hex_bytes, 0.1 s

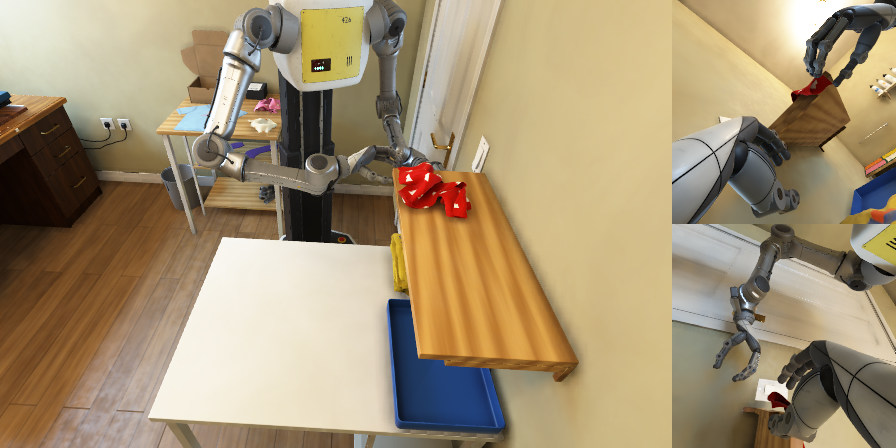R 197 585 922, 92 22 -32, 38 -36 85, 45, tips 14 20 134, 24 81 136, 7 81 135, -11 82 131. L 356 690 976, 18 40 -90, -7 91 40, 42, tips 14 -22 134, 25 -80 135, 7 -80 136, -11 -81 131. Base. Camera 1697, 2 65 76, 100 -4 0

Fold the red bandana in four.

7F281283680080080093080080080080080080080080080080080080080080080080080080097B800800800800800800800800800800800800800800800
